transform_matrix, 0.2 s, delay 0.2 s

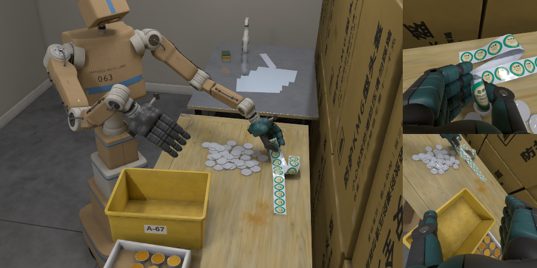R 674 -32 411, 19 58 -79, 95 8 29, 156, tips 0 -96 181, 43 93 184, 14 93 184, -14 93 184, -43 93 184. L 584 659 70, 51 38 -77, 60 -80 0, 0, tips 0 17 181, 43 -4 178, 14 -4 178, -14 -4 178, -43 -4 178. Camera 1900 -667 1301, -71 46 -53, 55 83 -1
right matrix: -0.230 0.954 0.190 0.674 0.809 0.079 0.582 -0.032 0.540 0.288 -0.791 0.411; gripper: 0.156; thumb: 0.000 -0.096 0.181; index: 0.043 0.093 0.184; middle: 0.014 0.093 0.184; ring: -0.014 0.093 0.184; little: -0.043 0.093 0.184
left matrix: 0.622 0.595 0.509 0.584 0.457 -0.804 0.381 0.659 0.636 -0.004 -0.772 0.070; gripper: 0.000; thumb: 0.000 0.017 0.181; index: 0.043 -0.004 0.178; middle: 0.014 -0.004 0.178; ring: -0.014 -0.004 0.178; little: -0.043 -0.004 0.178

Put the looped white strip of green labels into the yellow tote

right matrix: -0.216 0.952 0.215 0.681 0.827 0.061 0.559 -0.053 0.520 0.299 -0.801 0.414
left matrix: 0.629 0.581 0.516 0.588 0.442 -0.814 0.377 0.656 0.639 -0.009 -0.769 0.083; gripper: 0.003; thumb: 0.000 0.016 0.181; index: 0.043 -0.010 0.183; middle: 0.014 -0.015 0.183; ring: -0.014 -0.015 0.183; little: -0.043 -0.010 0.183
